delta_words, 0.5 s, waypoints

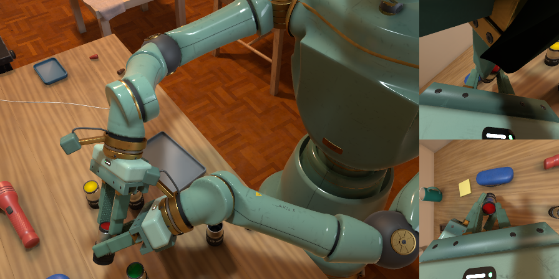R -165 588 308, -22 77 -60, -67 33 66, 29. L -175 620 285, -90 37 -21, 7 61 79, 34. Camera 741, 0 77 64, 100 0 0

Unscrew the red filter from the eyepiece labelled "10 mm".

R right 0 tipaway 15 ccw 54 tipleft 42 close 29 L right 0 tipaway 0 close 10
